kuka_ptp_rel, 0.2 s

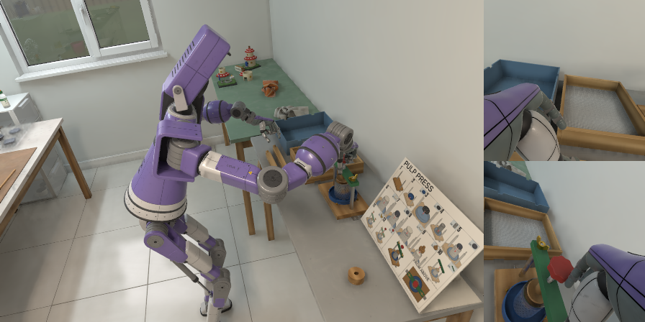R joints 93 36 -56 74 79 -70 -20, 629 -156 219, 1 0 -100, 66 75 1, 42, tips 15 6 125, 13 82 125, 6 44 74, -10 41 66. L joints 4 60 9 122 57 -44 57, 455 283 142, 22 -60 -77, -94 -34 0, 27, tips 15 -18 124, 15 -76 126, 6 -43 74, -10 -40 66. Torso joints 458. Base. Camera 159 -1215 998, 7 84 -54, 98 -16 -12

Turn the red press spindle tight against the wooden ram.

R: PTP_REL {A1 -0.53, A2 -0.06, A3 0.02, A4 1.77, A5 0.68, A6 -0.57, A7 -0.72}
R: GRIP(41.9)
L: PTP_REL {A1 0.80, A2 0.02, A3 -0.70, A4 -0.25, A5 -0.17, A6 -0.19, A7 0.16}
